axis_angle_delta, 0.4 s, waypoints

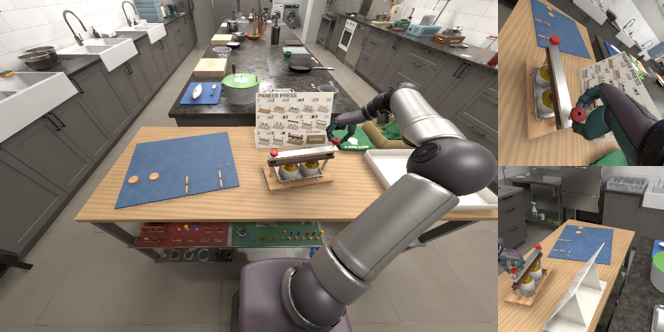R 575 -220 1064, 0 0 -100, 49 87 0, 27, tips 15 26 124, 23 69 125, 7 68 125, -10 43 56, -22 42 51. Base. Head 0 48. Camera 21 152 1511, 67 0 -74, 0 -100 0

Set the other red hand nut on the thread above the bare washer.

position: 0.0 0.0 -1.2; gripper: 1.2; thumb: 0.1 1.6 -0.4; index: -0.1 -0.9 -0.2; middle: 0.0 -0.8 -0.3; ring: 0.0 -0.1 0.0; little: 0.1 0.0 0.0
